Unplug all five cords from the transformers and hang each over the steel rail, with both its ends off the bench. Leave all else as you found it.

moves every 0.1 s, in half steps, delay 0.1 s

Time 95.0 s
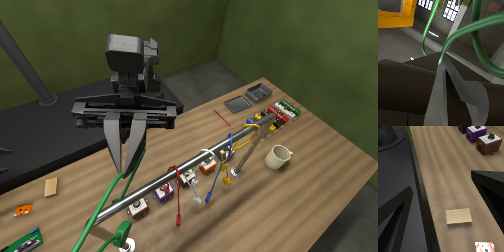C552 R375642314586540533536498407066 L489559271512492401598515511003

L510566490530500502500
L508566507539498497500
L507568512543498496500
L507562512540498496500
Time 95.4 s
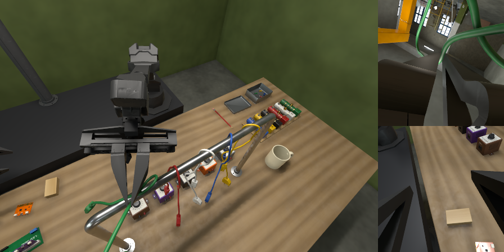C552 R375642314586540533536498407066 L489573267512510401598514514003

L506548511533500496500
L503518510519500498500
hold
hold
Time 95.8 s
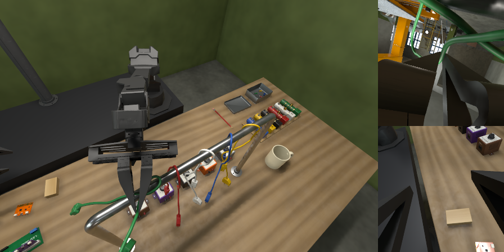C552 R375642314586540533536498407066 L490585267512530405598510516003

hold
L503470507
hold
hold
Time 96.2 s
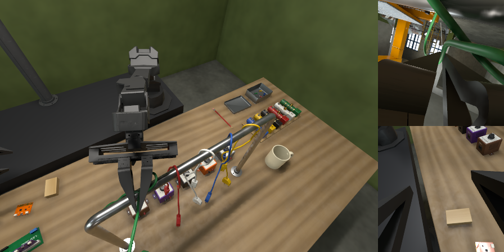C552 R375642314586540533536498407066 L490585268512531406598510516003

hold
hold
hold
hold
